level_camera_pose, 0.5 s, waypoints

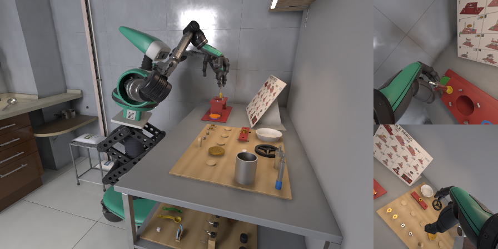R 134 118 1021, 5 100 0, 100 -5 -5, 79, tips 15 0 124, 24 93 126, 7 94 125, -10 40 66, -21 39 60. L 244 252 1489, 1 100 -2, -65 -1 -76, 24, tips 15 -27 124, 23 -66 126, 6 -66 126, -10 -40 66, -22 -39 59. Base. Camera 447, 0 35 94, 100 0 0
R534529505505600500600495495079t500500500i500500500m500500500r500500500l500500500 L561563622501600498435499424024t500500500i500500500m500500500r500500500l500500500 B500500500

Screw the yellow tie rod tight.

R534530505505600500600495495079i500501500m500501500 L561563622500600500503500400009t500494500i500508500m500508500
